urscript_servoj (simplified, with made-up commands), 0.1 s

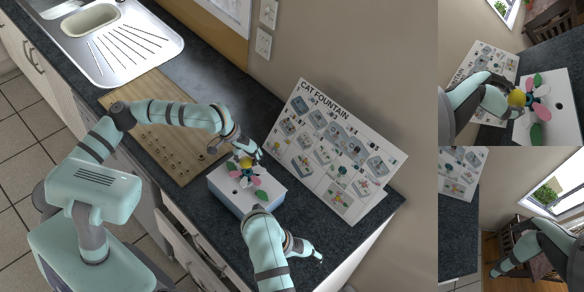R joints 153 105 -104 129 -146 144 -144, 365 -364 284, 0 0 -100, 64 -77 0, 81, tips 13 -10 103, 18 89 104, 3 90 105. L joints 105 36 -65 79 112 -78 35, 559 -57 189, 0 1 -100, -58 82 1, 35, tips 13 -16 104, 20 -64 105, 5 -64 105. Torso joints 212. Base. Camera -49 -487 1269, 44 39 -80, 66 -75 0
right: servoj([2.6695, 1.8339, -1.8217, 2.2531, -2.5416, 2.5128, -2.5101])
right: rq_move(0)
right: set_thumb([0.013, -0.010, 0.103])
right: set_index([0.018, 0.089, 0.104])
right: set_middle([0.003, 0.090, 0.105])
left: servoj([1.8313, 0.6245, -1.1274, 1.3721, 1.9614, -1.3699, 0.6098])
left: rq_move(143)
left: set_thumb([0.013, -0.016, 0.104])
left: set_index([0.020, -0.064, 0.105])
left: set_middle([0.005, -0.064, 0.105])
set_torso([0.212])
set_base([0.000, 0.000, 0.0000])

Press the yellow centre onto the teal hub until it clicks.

right: servoj([2.6695, 1.8323, -1.8211, 2.2527, -2.5402, 2.5127, -2.5089])
left: servoj([1.8163, 0.6001, -1.1400, 1.3794, 1.9135, -1.3377, 0.6307])
left: rq_move(189)
left: set_thumb([0.013, -0.025, 0.103])
left: set_index([0.019, -0.059, 0.105])
left: set_middle([0.005, -0.059, 0.104])
set_base([0.000, 0.000, -0.0003])
